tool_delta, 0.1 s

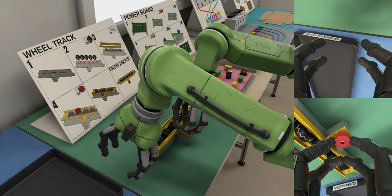R 106 464 596, -23 97 -10, 42 0 -91, 21, tips 18 -19 146, 18 18 146, -18 6 142, -18 -6 142. L -55 421 429, -34 93 14, 77 36 -52, 60, tips 18 38 147, 18 -38 147, -18 -38 147, -18 38 147. Base. Camera 528, 0 52 85, 100 0 0

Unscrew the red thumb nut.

R502507499485500443485t500510497i500483494m500496498r500504498 L500500500500500500501t500500500i500500500m500500500r500500500 B500500500
